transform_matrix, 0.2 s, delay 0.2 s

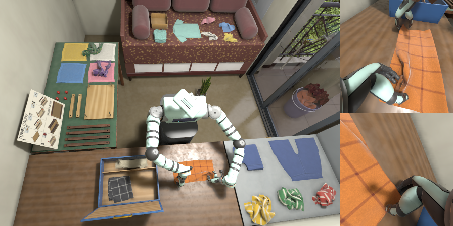R 545 -70 27, -32 -26 -91, 94 6 -35, 29, tips 13 18 104, 18 60 105, 3 60 106. L 525 205 32, -70 0 -71, -50 71 50, 37, tips 13 -15 105, 18 -64 105, 3 -64 105. Base. Camera 722 -301 1580, -44 13 -89, 11 99 9
right matrix: -0.144 0.937 -0.319 0.545 0.963 0.059 -0.262 -0.070 -0.226 -0.345 -0.911 0.027; gripper: 0.029; thumb: 0.013 0.018 0.104; index: 0.018 0.060 0.105; middle: 0.003 0.060 0.106
left matrix: -0.507 -0.496 -0.705 0.525 -0.701 0.713 0.003 0.205 0.501 0.495 -0.710 0.032; gripper: 0.037; thumb: 0.013 -0.015 0.105; index: 0.018 -0.064 0.105; middle: 0.003 -0.064 0.105
base: 0.000 0.000 0.000

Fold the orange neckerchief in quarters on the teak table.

right matrix: -0.144 0.937 -0.319 0.551 0.963 0.059 -0.261 -0.069 -0.226 -0.345 -0.911 0.032; gripper: 0.030; index: 0.018 0.060 0.106; middle: 0.004 0.060 0.106
left matrix: -0.508 -0.496 -0.705 0.533 -0.701 0.713 0.003 0.206 0.501 0.495 -0.710 0.037
